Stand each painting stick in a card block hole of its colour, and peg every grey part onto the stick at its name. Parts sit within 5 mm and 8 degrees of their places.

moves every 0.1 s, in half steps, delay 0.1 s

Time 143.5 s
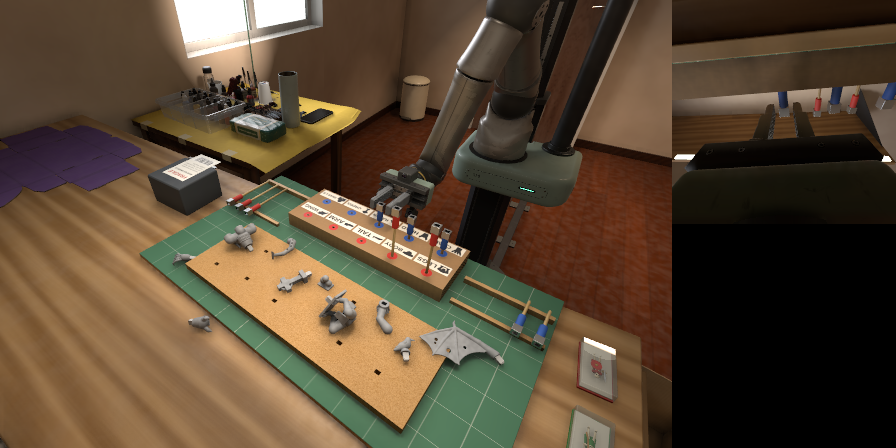C537 R520600393440491421580501439025e578518433

R515502519
R519502526
R516502523
R512502515
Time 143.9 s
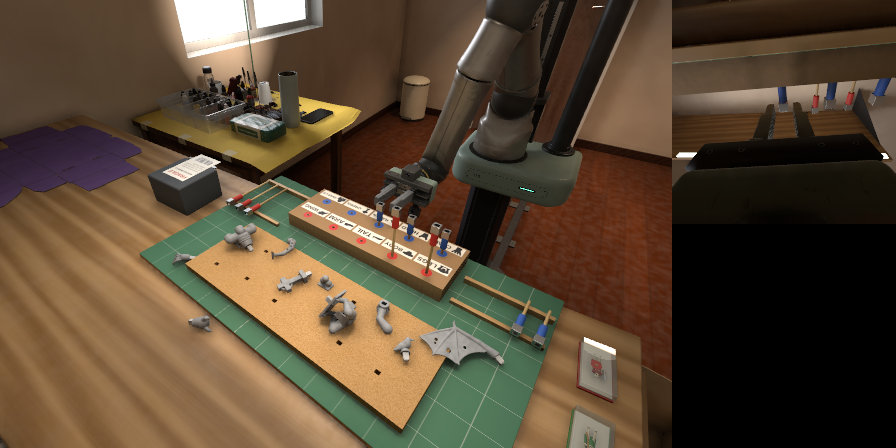C537 R523601397440491421580501439025e577518433

hold
R502500501
hold
hold
R504490493501500498497
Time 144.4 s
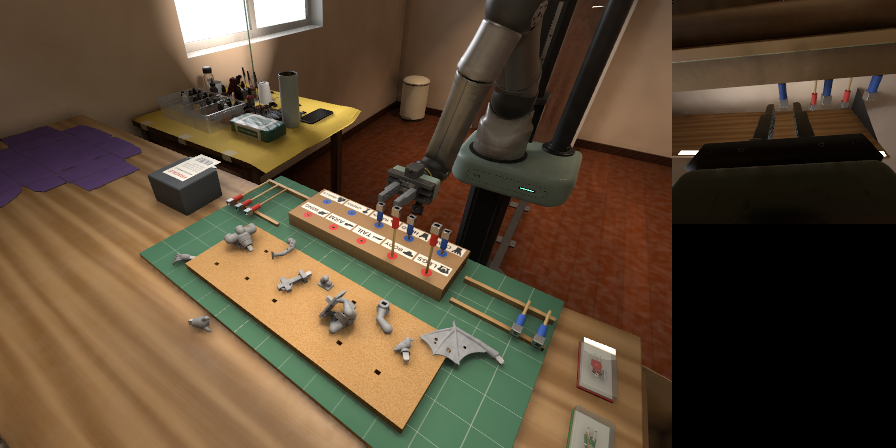C537 R524601399440491421580501439025e577518433

R512478481504500491500
R524462463508500483500
R530452449513498478500
R538452439516498473500
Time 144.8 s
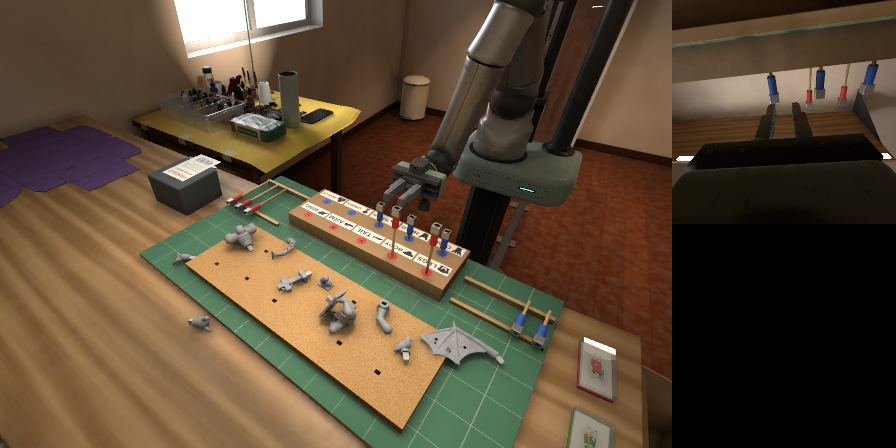C537 R527596395439498421579497439022e584510438

R541460434519496470500
R543468433521494470500
R540476436524496471500
R540486438526496473500
